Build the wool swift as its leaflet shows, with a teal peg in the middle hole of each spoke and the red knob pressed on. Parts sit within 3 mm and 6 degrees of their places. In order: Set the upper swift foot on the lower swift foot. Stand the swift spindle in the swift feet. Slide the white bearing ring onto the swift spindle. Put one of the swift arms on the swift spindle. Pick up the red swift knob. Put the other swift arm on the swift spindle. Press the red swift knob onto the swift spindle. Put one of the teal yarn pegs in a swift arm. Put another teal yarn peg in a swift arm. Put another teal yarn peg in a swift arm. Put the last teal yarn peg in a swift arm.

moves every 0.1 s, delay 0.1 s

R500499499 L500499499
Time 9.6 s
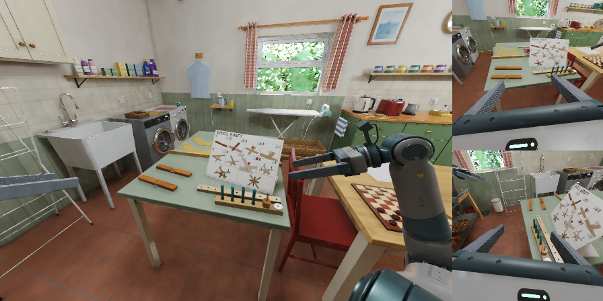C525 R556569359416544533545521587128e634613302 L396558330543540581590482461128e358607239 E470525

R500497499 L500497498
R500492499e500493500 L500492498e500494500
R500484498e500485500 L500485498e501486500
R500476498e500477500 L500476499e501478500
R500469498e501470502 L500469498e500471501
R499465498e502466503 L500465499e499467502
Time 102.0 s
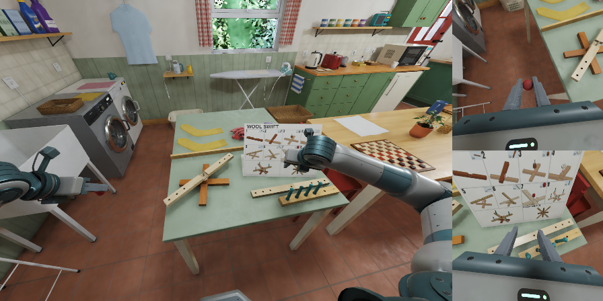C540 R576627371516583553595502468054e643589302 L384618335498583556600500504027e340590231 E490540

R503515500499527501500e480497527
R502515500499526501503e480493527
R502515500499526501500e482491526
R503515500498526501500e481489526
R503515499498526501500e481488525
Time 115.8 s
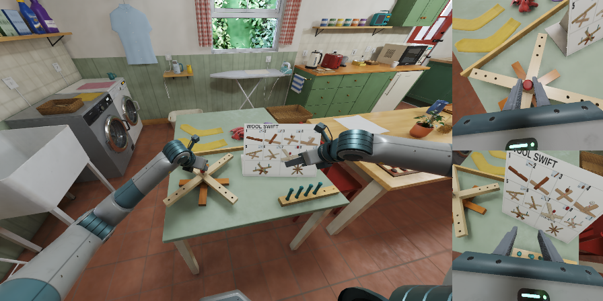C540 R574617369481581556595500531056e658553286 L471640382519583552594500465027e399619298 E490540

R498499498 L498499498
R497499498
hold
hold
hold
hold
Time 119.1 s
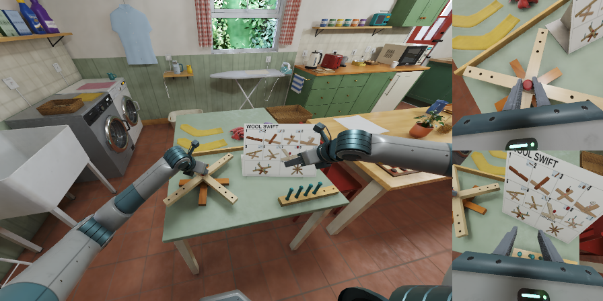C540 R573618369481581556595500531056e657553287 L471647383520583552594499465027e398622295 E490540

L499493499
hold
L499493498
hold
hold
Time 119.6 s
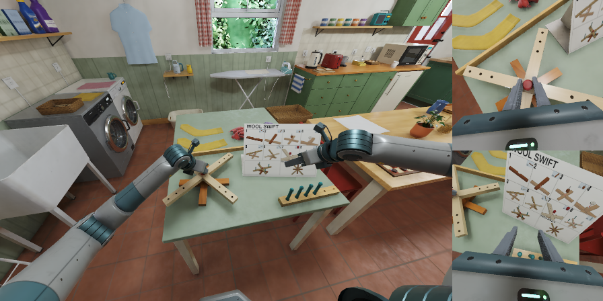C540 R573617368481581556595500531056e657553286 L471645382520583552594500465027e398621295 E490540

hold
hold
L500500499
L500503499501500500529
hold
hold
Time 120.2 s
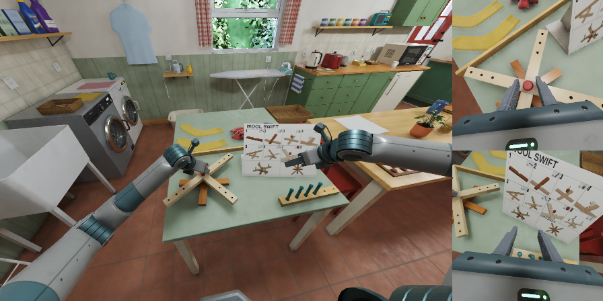C540 R573617368481581556595500531056e657553286 L471645383520583552594499465056e398621295 E490540

hold
L499498499
L498483498
L493466496500499500500
L480454489500496500500
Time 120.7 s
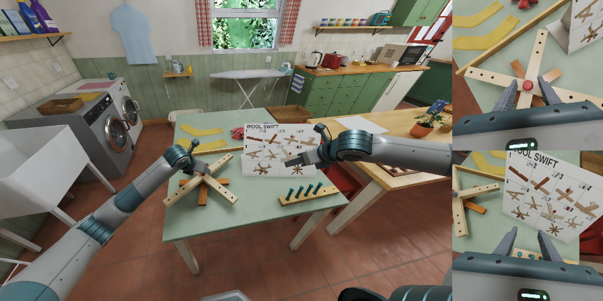C540 R573617368481581556595500531056e657553286 L471644382520583552594500465056e398621295 E490540

L464451480500494500500
L450456472500493500500
L441463467500492500500
L435470464501492500500
L433475463501492500500
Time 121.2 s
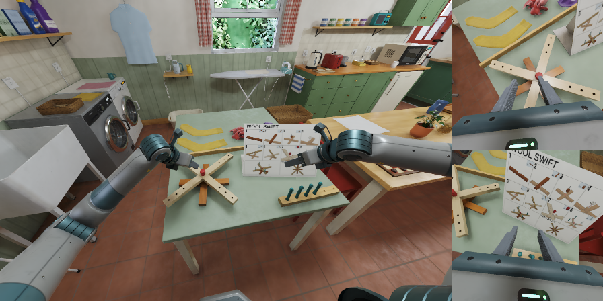C540 R573617368481581556595500531056e657553286 L456627374516582554596500472056e388615294 E490540

L431479462500492500500e452492462
L431482461500492500500
L431484461500492500500
R501499499 L430486461500492500500
R511502497499498499500 L429487461500492500500
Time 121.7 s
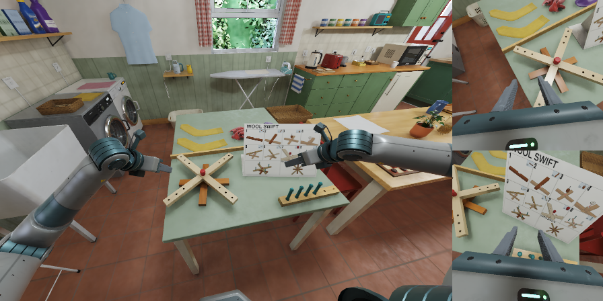C540 R573617369481581556595500531056e658553286 L430620360510582557598500483056e370612279 E490540

R525507495499496499492 L429489460500492500500
R540512492498495499500 L430490460501492500500
R552516490498494499494 L430492460501492500500
R558519489497493499500 L431494461501492501500
R561521489497493499496 L432496462500492501500
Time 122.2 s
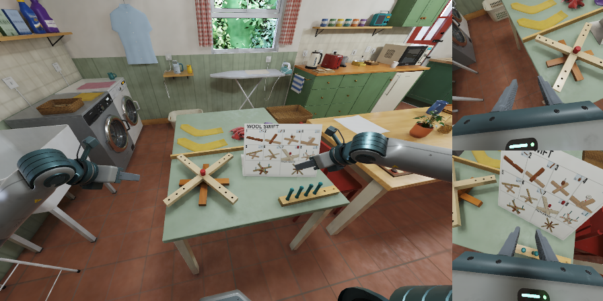C540 R585621367479582553593500537042e661555276 L403616345505581558600499493056e351604255 E490540

R560523490497493499500 L441501467500492501500
R556524490498493499500 L452504474500492500500
R546525492498494499500 L470505483
R535523494499495499500 L484503491
R521517496499497499500 L493501496
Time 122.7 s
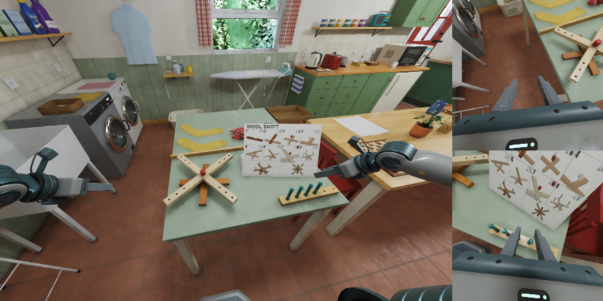C540 R606631364475584548589501545038e665557260 L384617335499581559600499503056e340591230 E490540

hold
R504503498
hold
hold
hold
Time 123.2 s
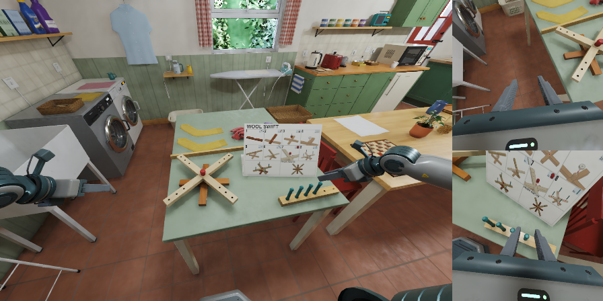C540 R610634363475585547588500547038e665557258 L383617335498581559600499504056e340590228 E490540

hold
hold
R500499499 L501500499
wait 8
R500515500
R500532500
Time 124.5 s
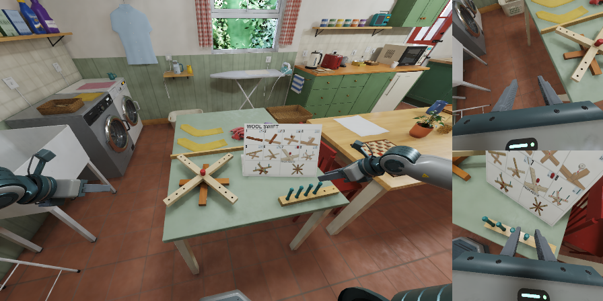C540 R610634363475585547588500547038e665557258 L383617335498581559600499504056e340590228 E490540

R500549500
R500555500
R501552499
R500544499
R500528498
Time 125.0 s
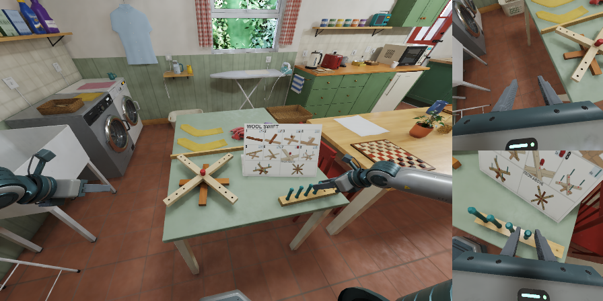C540 R611652363475585547588500547038e664558264 L383617335498581559600499504056e340590228 E490540

R500515498
hold
R500501499500500499462
hold
hold
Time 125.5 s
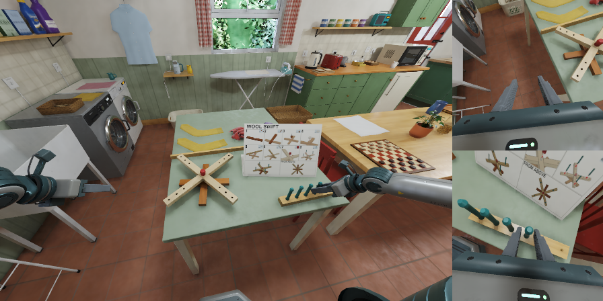C540 R611658363475585547588500547018e664559267 L383617335498581559600499504056e340590228 E490540

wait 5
R500499499
R501499499
hold
hold
hold
R500493499
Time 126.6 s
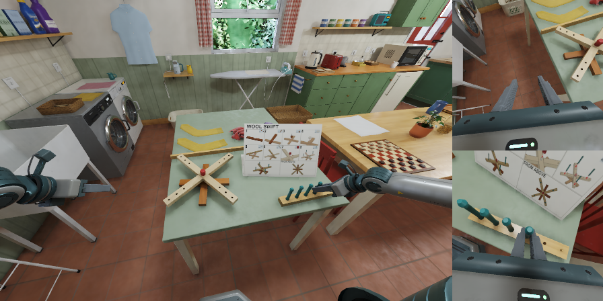C540 R611658363475585547588500547012e664559267 L383617335498581559600499504056e340590228 E490540

R500485499
R499475499
R498466500
R495452501500499500500e503500485 Le500501500
R489440502
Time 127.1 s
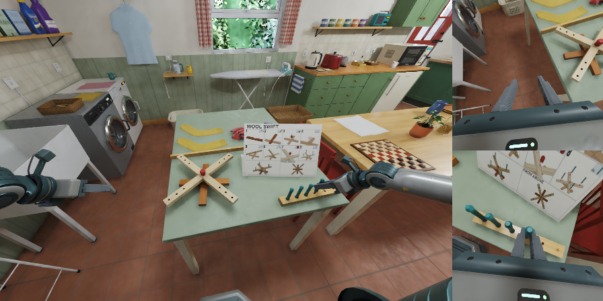C540 R611651363476585547588499547012e664558265 L383617335498581559600499504056e340590228 E490540

R480432504500498500500
R470430506500497500500
R460436509500497500500
R451442512500496500500
R442451515
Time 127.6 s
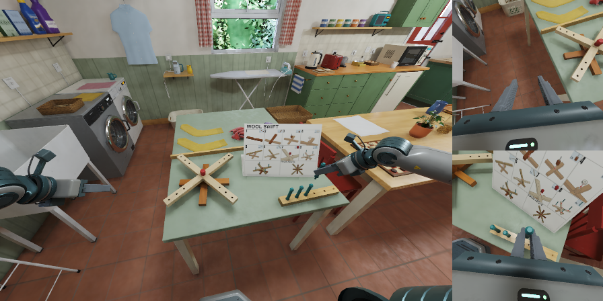C540 R601626366474585546587499549012e665557263 L383617335498581559600500504056e340590228 E490540

R435460516500496500500
R430469518500496500500
R427475518500496501500e475483565
R426482519500496501500
R425487519501496501500
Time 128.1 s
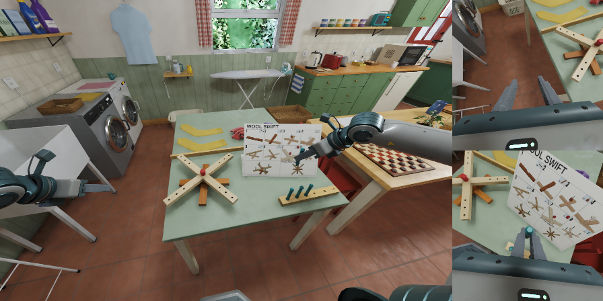C540 R576613373472585544584500553012e659553283 L383617335498581559600500504056e340590228 E490540

R425492519
R424495519501497500500
R424498519500497500500e452488566
R423501519500496500500e447489564
R424504519500496501500e443491560
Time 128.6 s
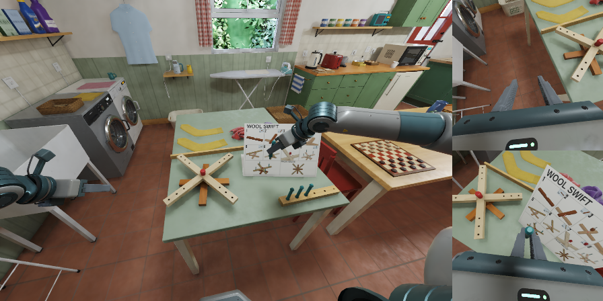C540 R547610381470585543582500557012e644547309 L383617334498581559600500504056e340590228 E490540

R424506519501496501500
R424508519501496501500
R425509519
R425511519501497500500e432503546
R425513518501497500500e433506541
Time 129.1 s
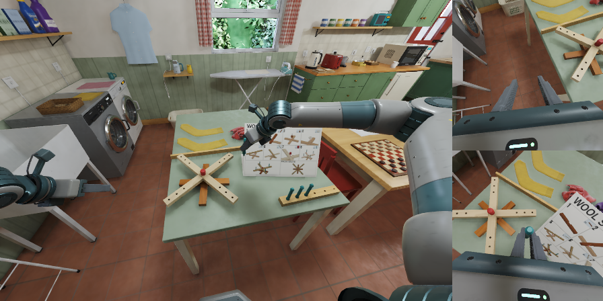C540 R518613388468585542579500561012e622545331 L383617334498581559600500504056e340590227 E490540

R426514518501496500500e430507537
R426516518e431509532
R427517519500496501500
R427518519
R428519519501496501500
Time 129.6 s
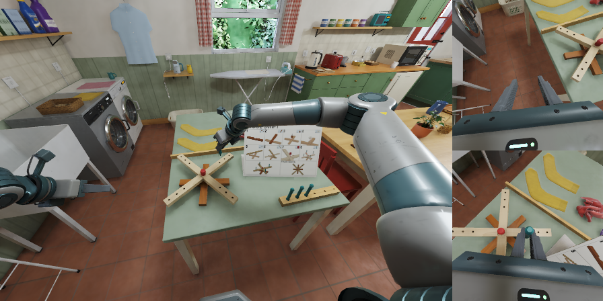C540 R489619396466585540576500565012e595547345 L383618334498581559600499504056e340590227 E490540

R428520519
R429522519501496500500e426519512
R429523519501496501500e424518508
R430525518501496501500e423521504
R433526518501496501500
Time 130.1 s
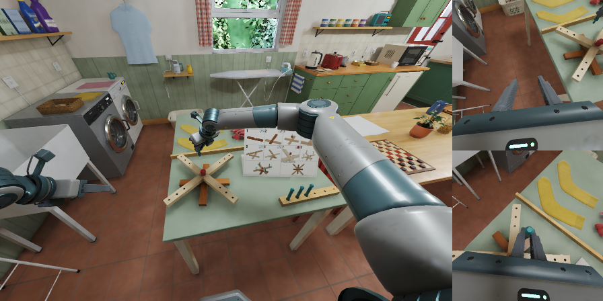C540 R461628403464585538573500568012e568554351 L383618334498581559600499504056e340590227 E490540

R443525515
R455522512501497500500
R473515508
R487508504
hold
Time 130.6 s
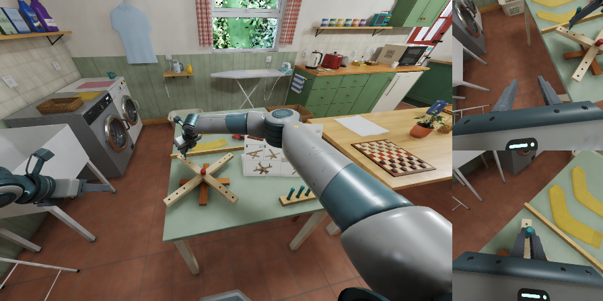C540 R442637408463585537570500571012e544561350 L384617334498581559600499504056e341590227 E490540

R500500500
hold
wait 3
R502499499
R503499499
hold
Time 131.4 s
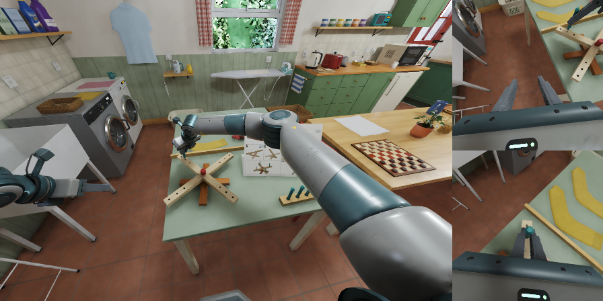C540 R441637409463585537570499571012e543562350 L383617334498581559600499504056e341590227 E490540

hold
hold
L501499499
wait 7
R500498497500500501500
R500497496
R500498496
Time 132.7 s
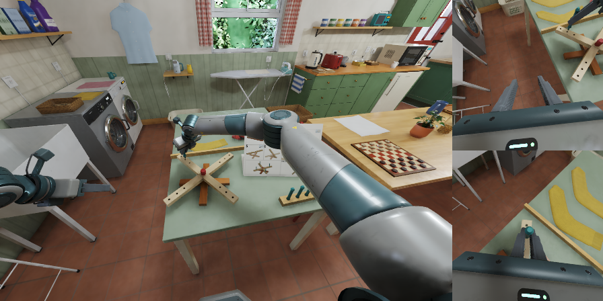C540 R441637409462585537570500571012e543562350 L383617334498581559600499504056e341590227 E490540

R500500497
R501503499
R501506499
R501508499
R501509499
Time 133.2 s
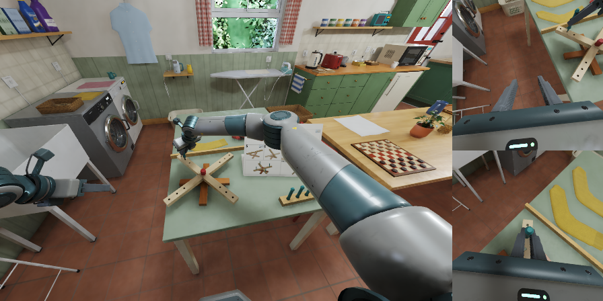C540 R441638408462585537570500571012e543563350 L383617334498581559600499504056e341590227 E490540

R501510499
R501511499
R501510499
R501508499
hold
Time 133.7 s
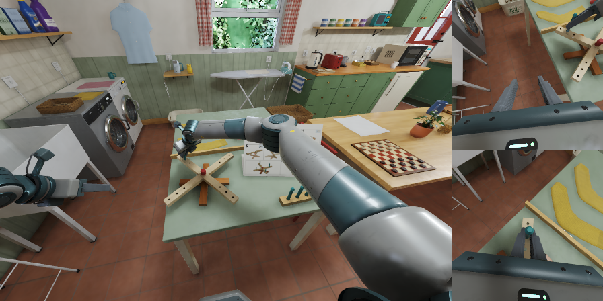C540 R441643408462585537570500571012e543566349 L383617334498581559600499504056e341590227 E490540

hold
hold
hold
R501499499500500500526
hold
hold
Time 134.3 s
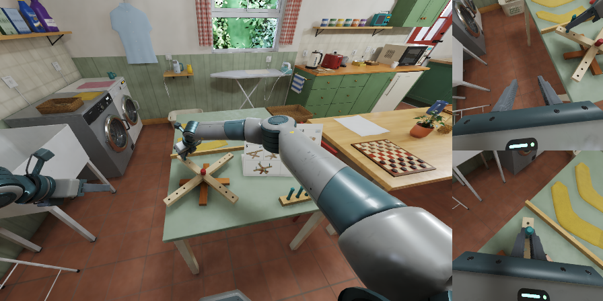C540 R441644408462585537570500571014e542566349 L383617334498581559600499504056e341590227 E490540

hold
R502496498
R502481498
R502463499
R505445498
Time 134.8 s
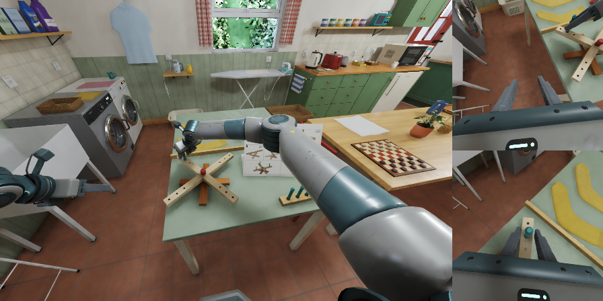C540 R441641408462585537570500571038e543566349 L383617334498581559600499504056e341590227 E490540

R511436496500501500500
R525437492500502500500
R540444487500503500500e543461503
R554456483499503500500
R564466480499504500500
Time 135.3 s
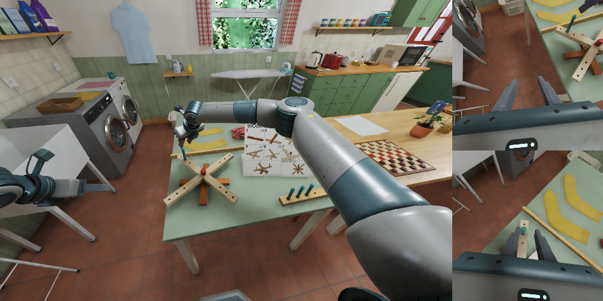C540 R448620406463585538572500570038e551553351 L383617334499581559600499503056e341590227 E490540

R570476478499504499500
R572483477499504499500
R573489477499504499500
R574493476e568494486
R575497476498503500500e569495482
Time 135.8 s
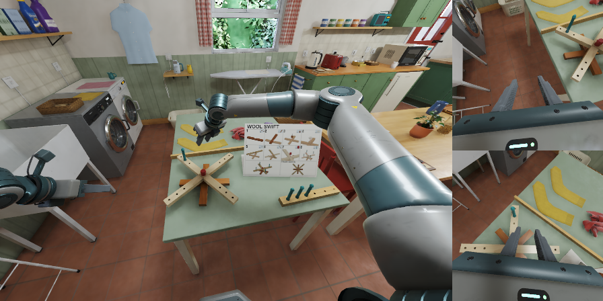C540 R474612398465585540575500566038e577545349 L383618334499581559600499503056e340590227 E490540

R575499476498503500500e567497479
R575502476498504499500e565499476
R575504476499504499500e566503472
R575505476499504499500e563504469
R575506476e565505464
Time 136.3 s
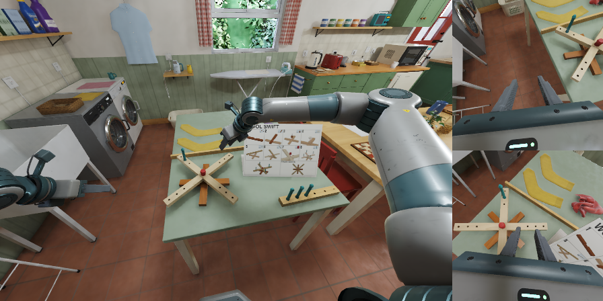C540 R502612390467585541578500562038e603544341 L383618334499581559600499503056e340590227 E490540

R574507476499503499500e563506461
R574508476499503499500e560508458
R573509477499504499500e557509455
R573510477499504499500e556510451
R573511477499504500500e553509447
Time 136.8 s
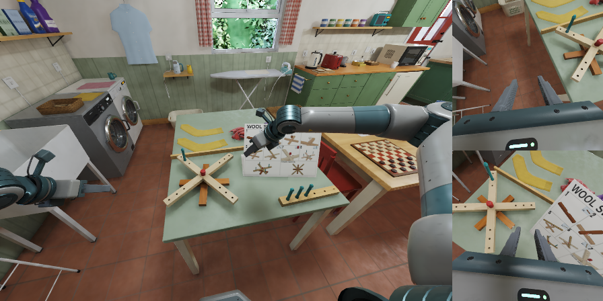C540 R530615381470586542581500559038e628546326 L383618334498581559600499503056e340590227 E490540

R573512476499503500500
R572514476499503500500
R572514476499504499500
R572515477499504499500
R572516477499504499500
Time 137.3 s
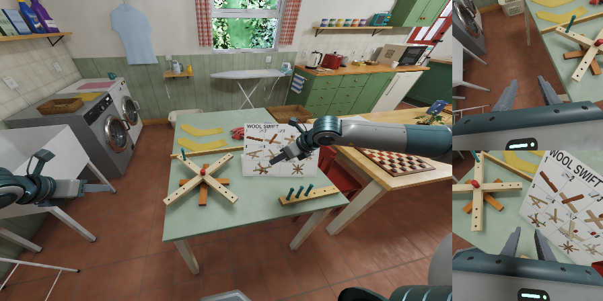C540 R558620373472586542584500555038e648550304 L383617334498581559600499503056e340590227 E490540

R571518477499504499500
R570519477499504499500
R569521477499504499500
R567523479499504499500
R557525481499504500500
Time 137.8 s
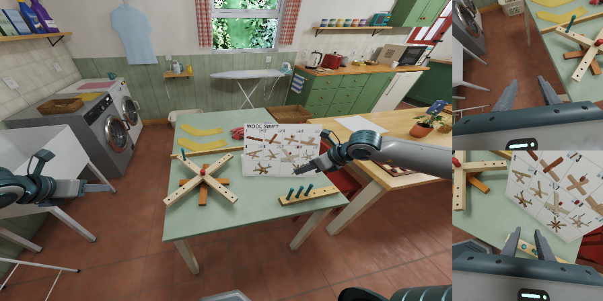C540 R585627365475587542586500551038e661555279 L383617334498581559600499503056e340590228 E490540

R544523486
R527517490500502500500
hold
R506504497500501499500
hold
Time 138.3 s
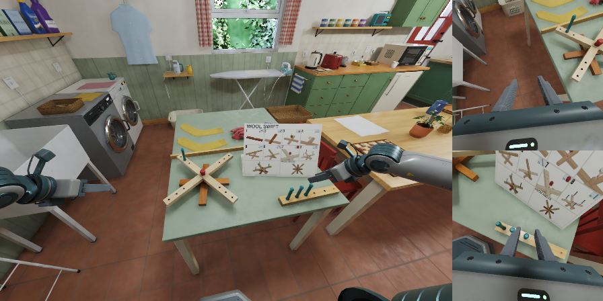C540 R599634361476587543588501548038e664557265 L383617335498581559600499504056e340590228 E490540

hold
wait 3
R499499500
R498499500
hold
hold
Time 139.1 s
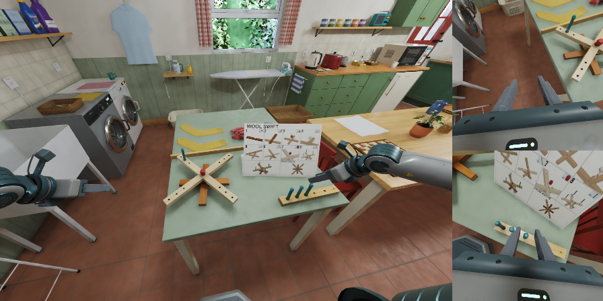C540 R599635361477587543588500547038e664557265 L383617335498581559600499504056e340590228 E490540

hold
hold
R499514498
R499530498
R499547498
R500554498
